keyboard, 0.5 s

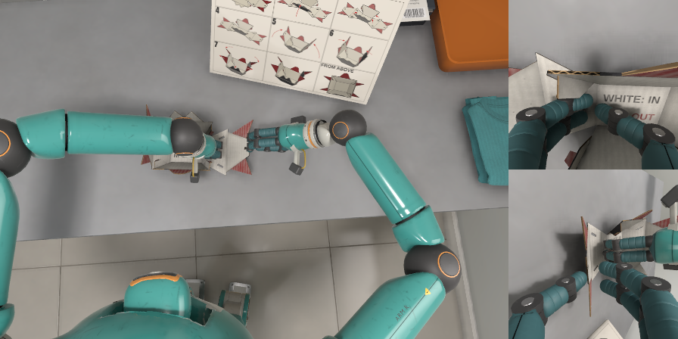R 7 878 247, -76 65 3, -65 -76 3, 14, tips 0 -16 146, 12 15 147, -12 15 147. L -127 936 249, 3 99 14, -100 2 4, 4, tips 0 10 142, 12 -8 142, -12 -13 145. Base. Camera 1772, 0 98 21, 100 0 0

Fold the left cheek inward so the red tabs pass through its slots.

R> d11 f28 w1 i1 q1 j3 x14 thumb 0 8 0 index 0 -8 0 middle 0 -7 0 L> a17 r22 w1 z11 thumb 0 -2 0
